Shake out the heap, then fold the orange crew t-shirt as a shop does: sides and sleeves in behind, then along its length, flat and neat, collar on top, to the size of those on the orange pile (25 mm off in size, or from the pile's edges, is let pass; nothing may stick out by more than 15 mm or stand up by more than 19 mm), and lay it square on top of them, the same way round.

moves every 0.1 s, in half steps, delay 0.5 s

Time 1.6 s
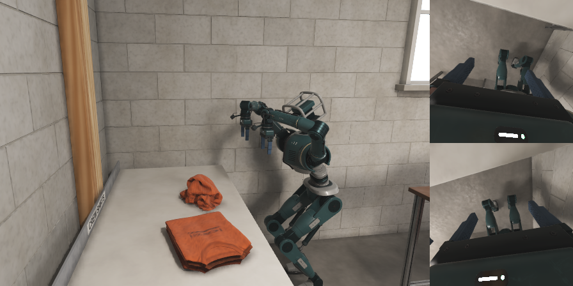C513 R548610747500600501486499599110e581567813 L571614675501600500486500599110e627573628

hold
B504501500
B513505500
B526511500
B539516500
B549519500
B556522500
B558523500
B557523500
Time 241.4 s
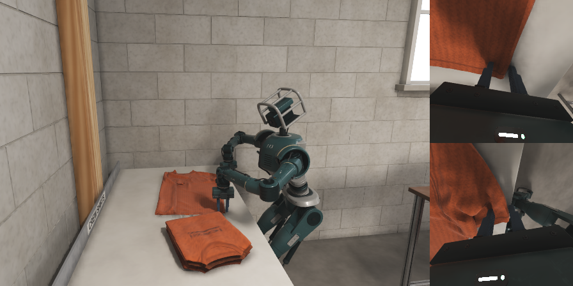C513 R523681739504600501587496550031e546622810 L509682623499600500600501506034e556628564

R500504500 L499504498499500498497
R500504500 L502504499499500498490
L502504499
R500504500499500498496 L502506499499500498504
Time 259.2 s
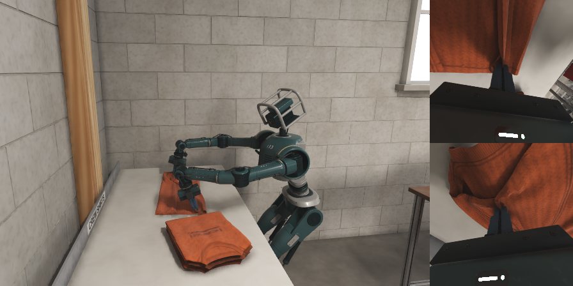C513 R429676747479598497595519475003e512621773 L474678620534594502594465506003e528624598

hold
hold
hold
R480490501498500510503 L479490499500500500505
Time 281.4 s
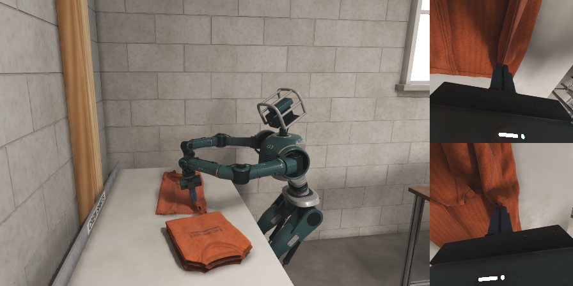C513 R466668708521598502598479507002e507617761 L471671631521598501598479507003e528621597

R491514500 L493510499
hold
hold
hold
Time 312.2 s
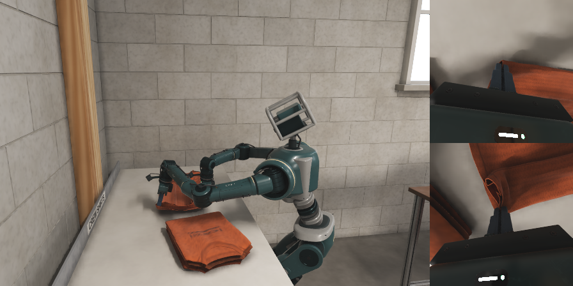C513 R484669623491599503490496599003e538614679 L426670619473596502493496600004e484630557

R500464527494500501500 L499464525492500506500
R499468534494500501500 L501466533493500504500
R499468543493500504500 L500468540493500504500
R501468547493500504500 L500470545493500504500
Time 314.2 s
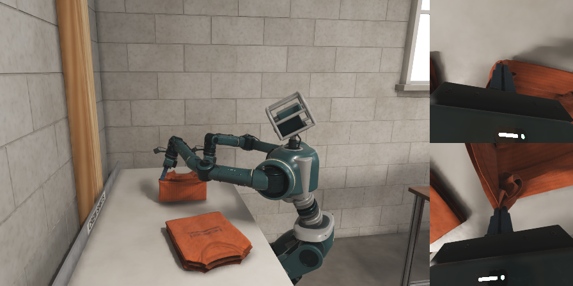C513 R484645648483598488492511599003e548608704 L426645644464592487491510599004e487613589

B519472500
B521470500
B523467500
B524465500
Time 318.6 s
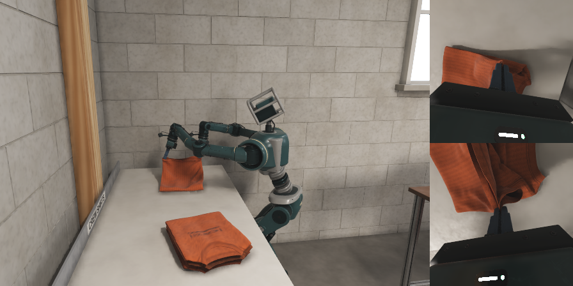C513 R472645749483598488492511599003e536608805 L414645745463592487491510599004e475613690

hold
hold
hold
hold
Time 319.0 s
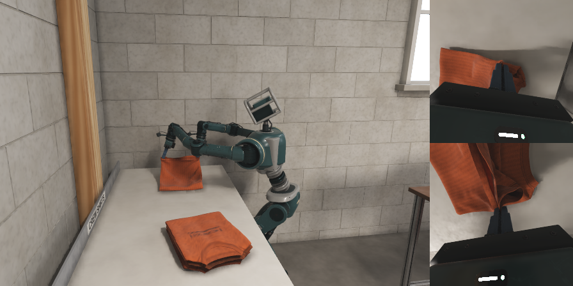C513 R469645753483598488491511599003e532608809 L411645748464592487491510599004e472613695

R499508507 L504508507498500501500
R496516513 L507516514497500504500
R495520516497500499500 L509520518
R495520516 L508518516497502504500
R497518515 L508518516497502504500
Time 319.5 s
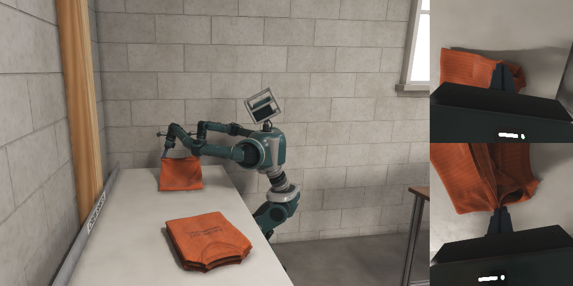C513 R469645753483598488491511599003e533608809 L411645748464592487491510599004e472613694

R495518516498500501500 L507518519497500504500
R495518516 L506518517497500504500
R495520516 L508518516498500505500
R497520515497500499500 L508520516
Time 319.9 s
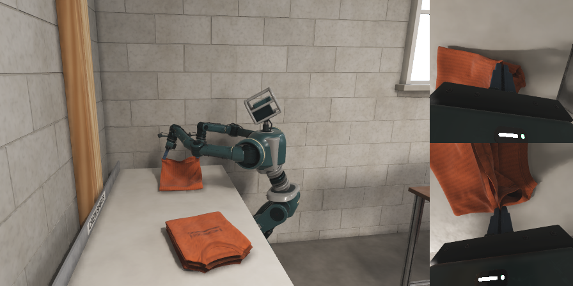C513 R468648755484598487491511599003e533609810 L413648751462592486491511599004e472614696

R497520515 L508520516497502504500
R498520514 L504520512
R501522511 L500520509499500503500
R502522508 L496522506499500503500
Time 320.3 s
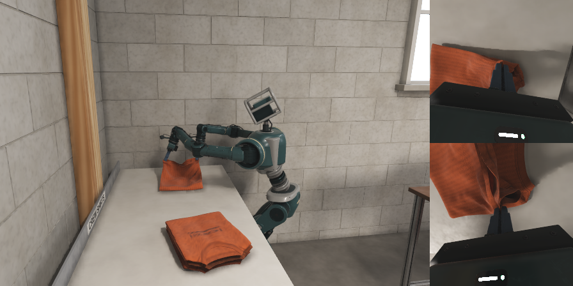C513 R467651758483598486491513599003e534612812 L414652754460590485491513599004e473616698

R501520506497500499500 L497522508
R501520506 L497522508496500502500
R500522509 L496522506497500504500
R500522509 L497522508
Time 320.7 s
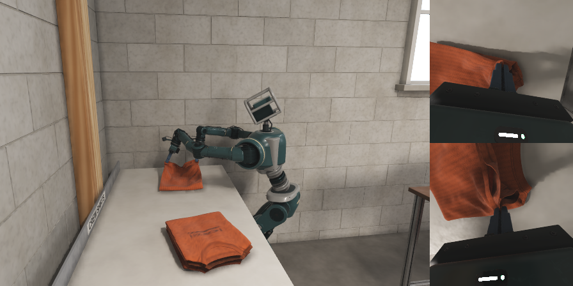C513 R467656762484598485492514599003e535615814 L416656757457589484492514599004e474619700

R502522508 L496522506
R505520506 L495520507499500503500
R506520508 L493520504
R506520508 L493520504
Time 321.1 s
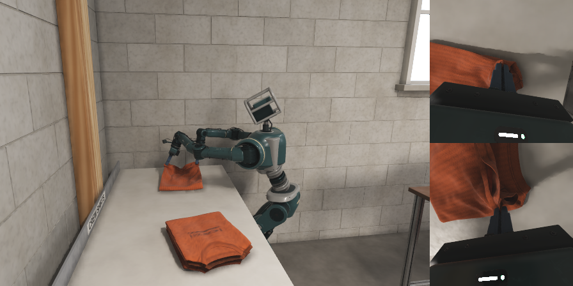C513 R467660763484597484491515598003e536618815 L415661759456588483492515599004e475621702

R508522507 L493520504
R508520507 L493520504499500503500
R508518507e510504511 L493518504
R505512504e505500506 L496512505
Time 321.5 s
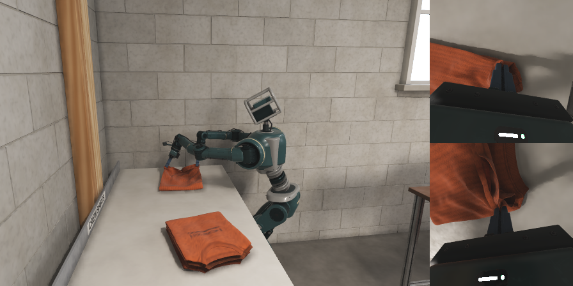C513 R467665765484597484491515598003e538620817 L414665760454587482491515598004e476623704

Re501498502
R500500500
hold
hold
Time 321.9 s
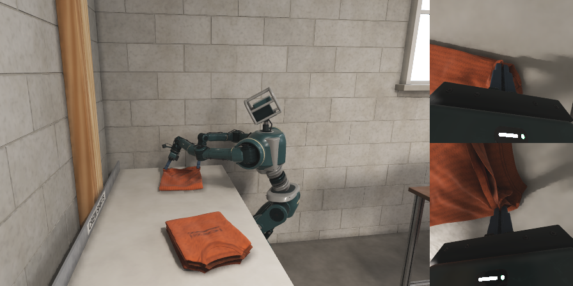C513 R469669766484597484491515598003e539623819 L413670761453587482491515598004e478624707

hold
hold
R499512503498500501500 L498510501
R501522506 L499522503497500499500
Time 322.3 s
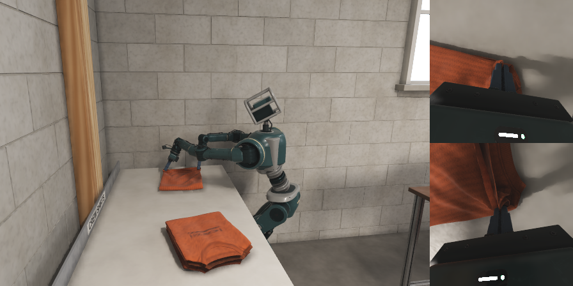C513 R470671767484597484491515598003e540623819 L412671762453586482491516598004e479625708

R502528508497500499500 L498530505
R501526506497500499500 L498526505
R499518503 L498516501498500501500
hold
hold
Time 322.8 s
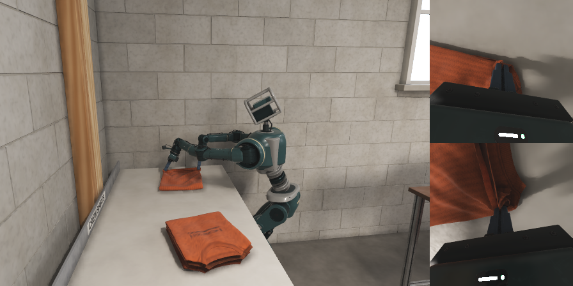C513 R470672767484597483491516598003e540623819 L412672762453586482491516598004e479625708

hold
R500500500500500500519 L500502500500500500519
hold
hold
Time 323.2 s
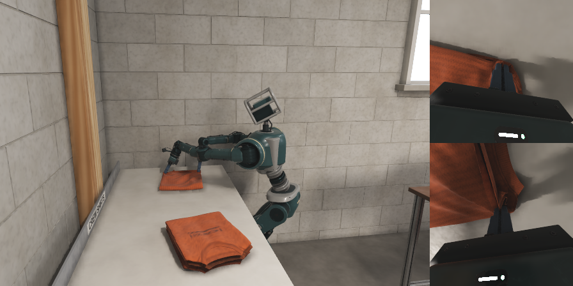C513 R470677768484597482491517598003e541626820 L412677763453586481491517598004e481626712

hold
hold
hold
R500498509504500498500 L499498507504500500500
R497498517508500498503 L498498514507500501503
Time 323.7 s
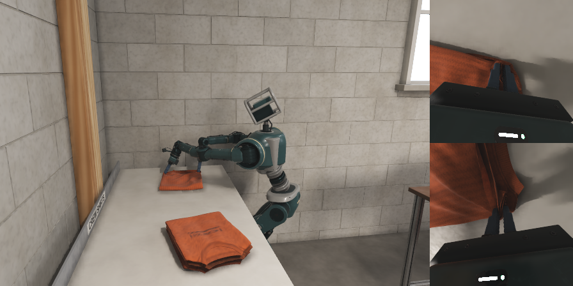C513 R470677768484597482491517598015e541626820 L412677763453586481491517598014e481626712

R497496520510500497500 L497498517510500502500
R497498520510500497503 L497498517511500503500
R497498520510500497500 L497498517508500503500
R497496517508500498505 L497494517508502503506
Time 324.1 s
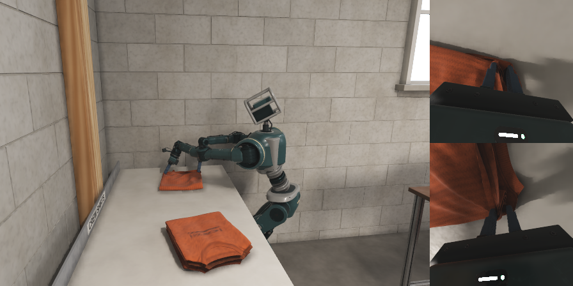C513 R470677768484597482491517598022e541626820 L412677763453586481491517598023e481626712

R500482509508498498500 L500480509509502500500
R501466497508498498505 L502468495508500498505
R501458488508500498500 L503458489506500499500
R502458490507500496505 L503458489506500499506e476480467
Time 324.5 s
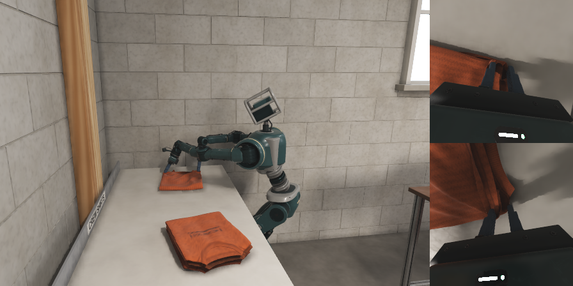C513 R469676773486598489492510599027e540624820 L411676766451586487491510599026e481626712

R502458490505500497500 L503458489507500496500e481478467
R502462490505500497500 L503460489507500496500e485486474
R501476493 L504476495
hold
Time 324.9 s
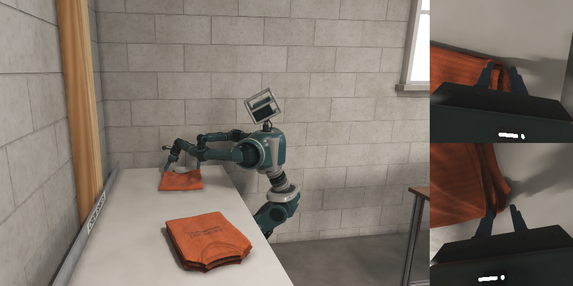C513 R469671774488599494491504600037e539621818 L411672767451587492492504600037e479626709

L498500501
hold
hold
hold
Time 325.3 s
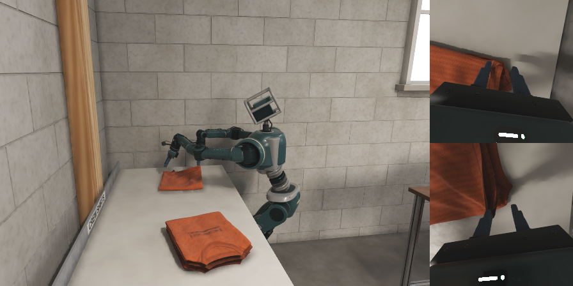C513 R469663772490599499491500600042e537616816 L412663765453588496492500600043e475622702

hold
hold
hold
hold
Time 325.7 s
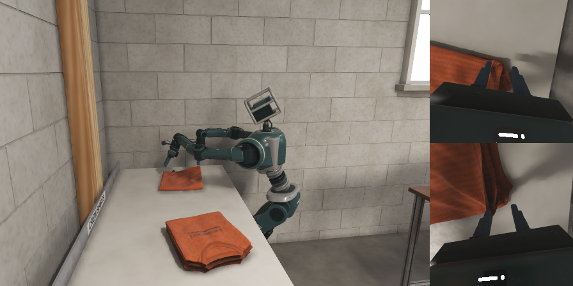C513 R469662772490599499491500600042e536615815 L412663765453588496492500600043e475622702

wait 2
R499518503495500503500 L498516496496500502505
R496534505492500506503 L495532494491500505510
R495542507490502507500 L492540493489500505500
R496542505488502506503 L493538495489500505506
R496542505488500506500e518528518 L492538493489500505500
R496538506490500507500e518520518 L493536495491500505500
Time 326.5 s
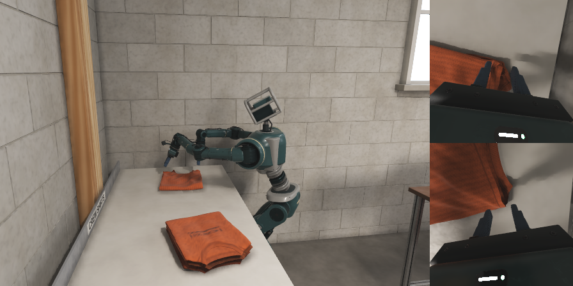C513 R469663772489599499491500600042e536615815 L412663765453588496492500600043e475622702

R497524504494500505500 L495524496495500503500
hold
R500500500
hold
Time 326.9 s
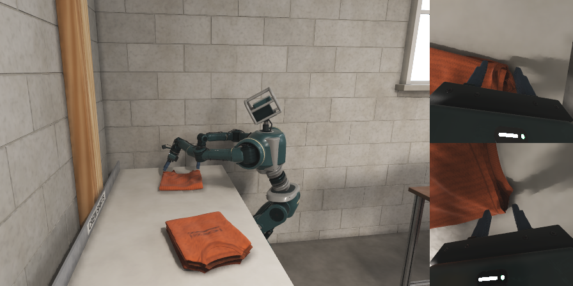C513 R468672773485598490492508599046e539621819 L411671764450586490491507599057e477625704

hold
R501504497 L498504501500500500505
R502510495 L498510501503500501510
R503512492 L497514504
R502512495 L496512502
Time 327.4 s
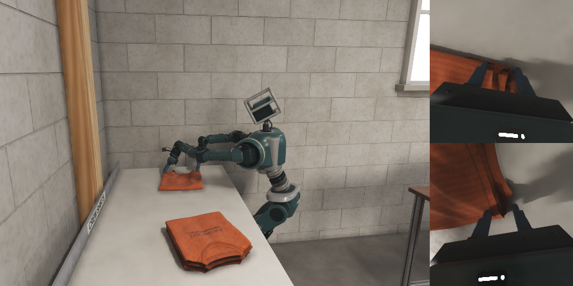C513 R468676773482597487491512599046e541624821 L410675763448584487491510599057e478627706

R501510497 L498510501
R500508500 L500510500
R500508500 L500510500
R500508500 L500510500
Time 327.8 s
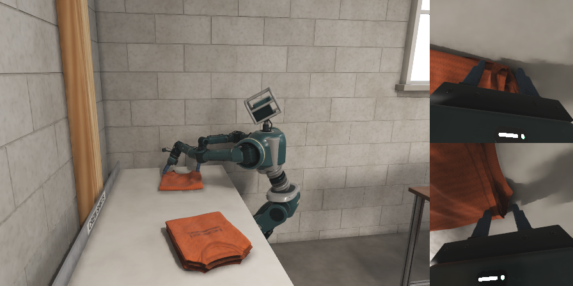C513 R468677773482597487492512599046e541625821 L410676763448584488491509599067e478628706

R500508500 L500508500
R500508500 L500508500
L500506500
hold
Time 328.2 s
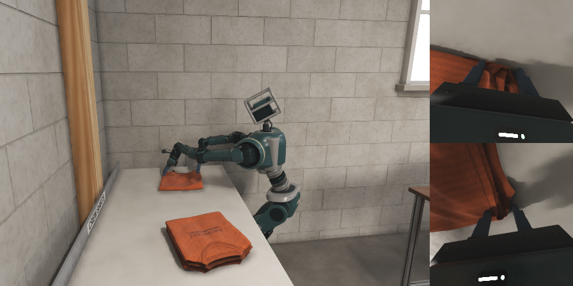C513 R468679772482597487491512599046e541626821 L409679763448584488491509599067e479629706

hold
R500502500499500498495 L499502498500500500493
R500502500499500498490 L501502497500500500485
L500504496
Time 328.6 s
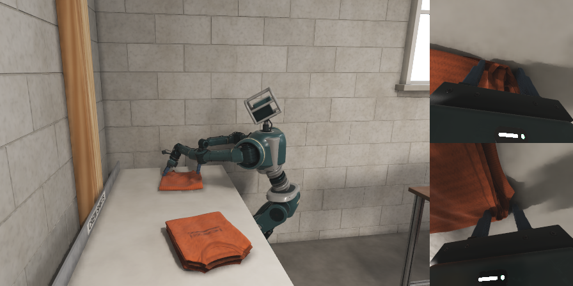C513 R468680772482597487491512599046e542627820 L409680763448584488491509599067e479629707

R500502500498500501493 L499504498499500498490
R500504500497500499500 L499504498497500499500
R499504503497500499495 L502504499497500499490
L501504497499500498490
R500504500500500500494 L499504498499500498490
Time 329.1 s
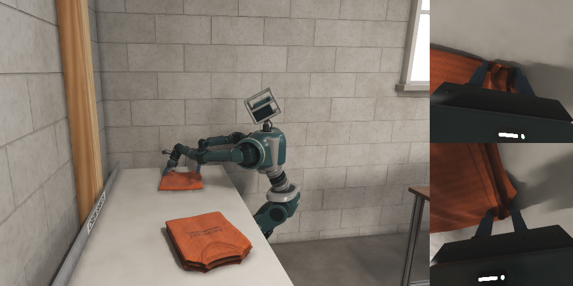C513 R468680772482597486491513599036e541627820 L409680763447584487491509599053e479630706

R500504500499500498500 L499504498
R500504500497500499494 L502504499498500501493
L501504497
R500504500498500501494 L500504496499500498492
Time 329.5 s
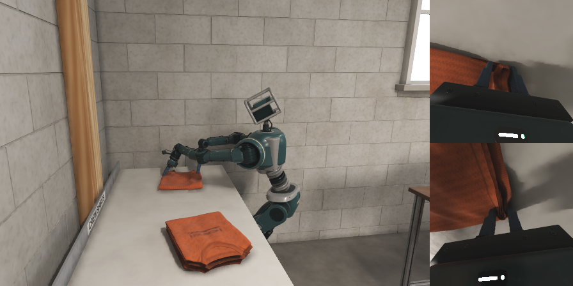C513 R468680772482597484491515599025e542627821 L409680762448584486491511599036e479629707

L500504496499500498500
R499504498499500498495 L501504497497500499493
R499504498499500498500 L499506498
R499504498497500499500 L499506498
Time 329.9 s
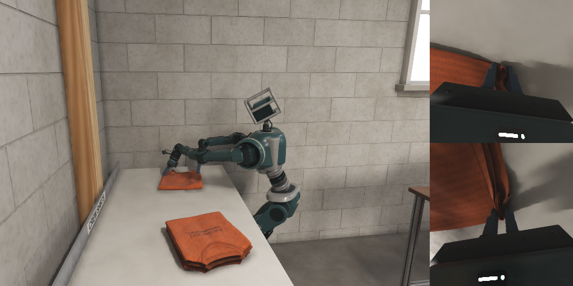C513 R468680772482597482491516598016e542628821 L410680762447584485491513599021e479629707

L500506496499500498500
L500506496497500499500
L500506496
hold
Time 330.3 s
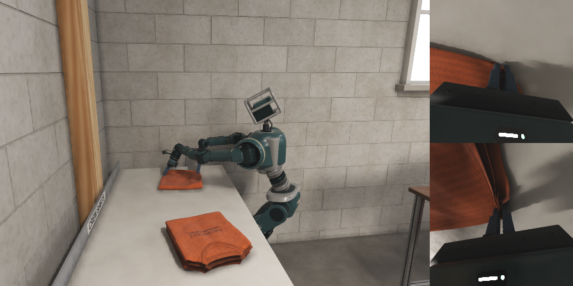C513 R468680772482597481492517598007e542628821 L410680761448584484492514599009e479629707

hold
hold
L499506498
hold
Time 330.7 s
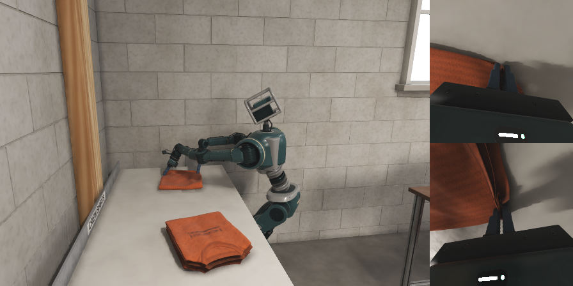C513 R468680772482596480492518598007e542628821 L410680761447583483492515599009e479629707

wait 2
R501492497 L499494498
R500478496 L500480496
R499468494 L500470496
R500464491500500500490 L500466496
R502460486503500501500 L500464491504500498500
R503458480507500501500 L501460484506500499500
R502456474510500502500 L502458479507500501500e477486451
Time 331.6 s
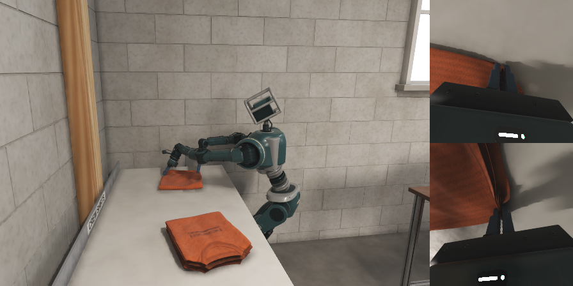C513 R468679771483597480492518598006e542628821 L410679761448583483492515598009e479629706

R502456474511500499500 L502458479507500501500e479484455
R503456476511498499500 L501460479509500500500e483486457
R502458477510500502500 L501460479509498500500
R503458476510500502500 L501458479507500501500
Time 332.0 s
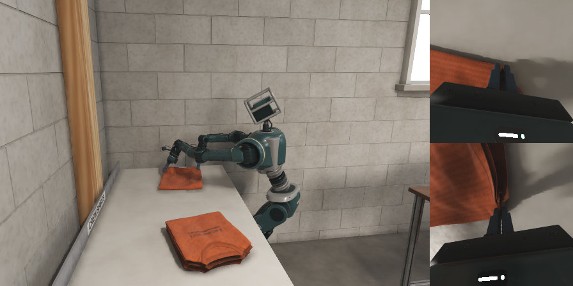C513 R469671769482597482492517598005e541625821 L410672759448584484492514599009e477627703

R503460476509500500500 L502462481507500501500
R502474486507500501500 L501476488
R500492496
L500500500
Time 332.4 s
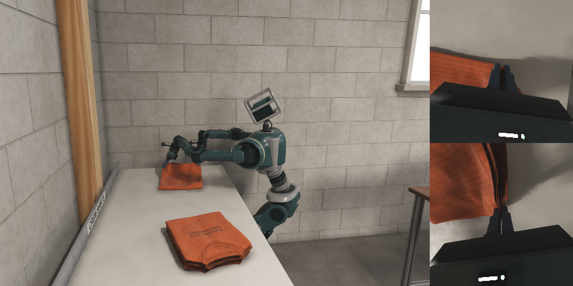C513 R469662764482598490491509599005e538618817 L410663754448585489492508599009e472624694

hold
hold
hold
hold
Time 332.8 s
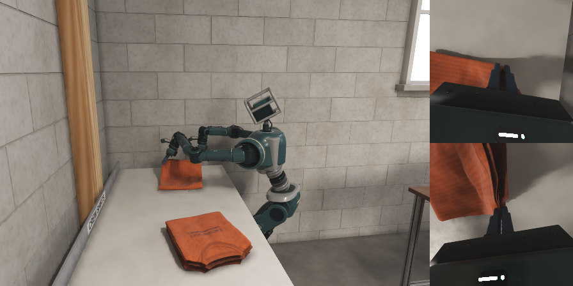C513 R470655760481598495492503600005e535613813 L410656751448585493491503600009e470622687

hold
R502486490 L501488493
R502472481e494474488 L502474486503500501500
R502464477502500499500e491472482 L501466479
R502466479 L501468479
R502468479502500499500 L502468481502500499500
R502468479 L504470482
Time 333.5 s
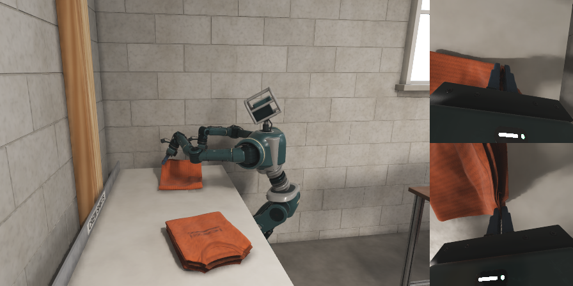C513 R469655760481598495492503600005e535613813 L410656751448585492491504600009e470622687

R502466477503498501500 L502468479
R502466477 L502468481501500502500
R502466479 L502468481503500501500
R502466479 L502470481
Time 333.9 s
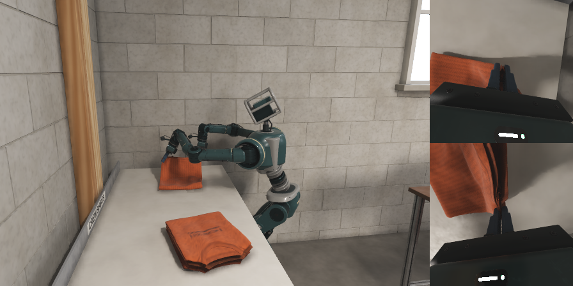C513 R470649756482598496492503600005e533608810 L410650747447585493491502600009e469620683

R502466479503500501500 L501470479
R502470479 L502470481
R502480486 L503480487
Le500492491
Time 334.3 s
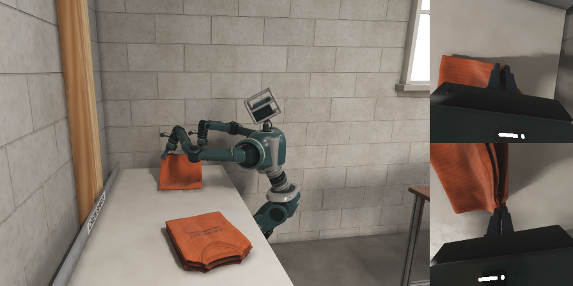C513 R470642751481598497491501600005e531604806 L411644743447585494491501600009e468618679

hold
hold
hold
hold
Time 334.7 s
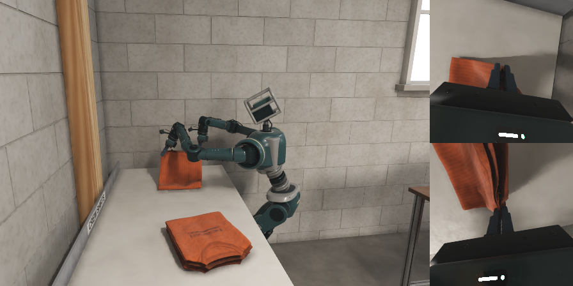C513 R471635747481598498491500600005e530600802 L411637739447585495491500600009e468616676

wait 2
R500496500 L500496500
R500486500e502482499 L500486500e501484497
R500474500e502468499 L500474500e500470496
R501460502e500460500 L500460500503500501500e499462498
R501452502e499456498 L500452500e500458500
R500454500e499458498 L500454500e501458502
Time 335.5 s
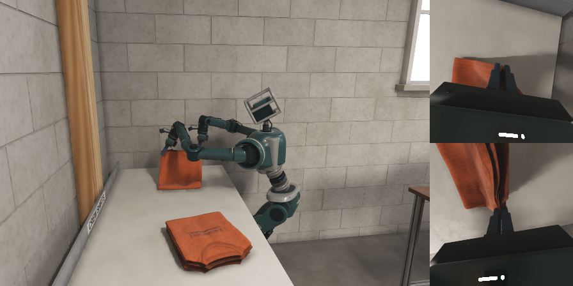C513 R471634746481598498491500600005e530600801 L411637739447585495491500600009e468615675

R500456500e499458498 L500456500e501456502
R500458500e499458498 L500458500e501458502
R500460500e500460500 L500460500e500460500
R500462500e500460500 L500460500e500460500
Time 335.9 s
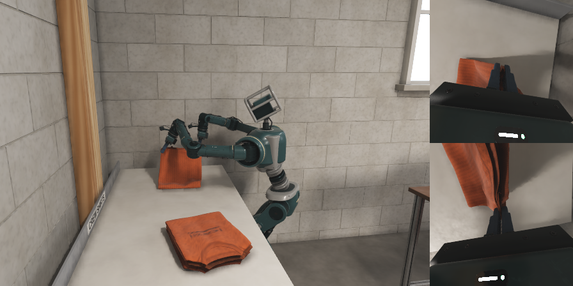C513 R471629746481598498491500600005e530594801 L411631739447585495491500600009e468610675

R500460500e499458498 L500460500e501458502
R500460500e499460498 L500460500e501460502
R502464499e500462500 L500464500e500464500
R502464499e500462500 L500464500e500464500
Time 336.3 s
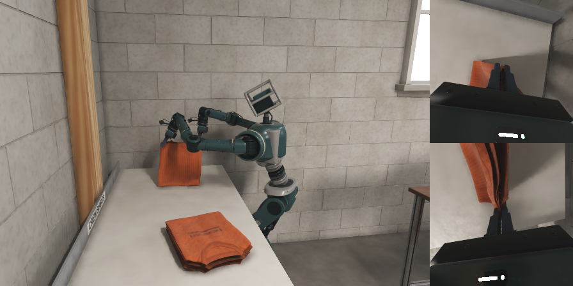C513 R471619746481598498491500600005e530585801 L411622739447585496491500600009e468601675

R500462500e500462500 L500464500e500464500
R500460500e499462498 L500460500e500460500
R500464500e500464500 L502464499e500462500
R500466500e500464500 L500464500e500464500
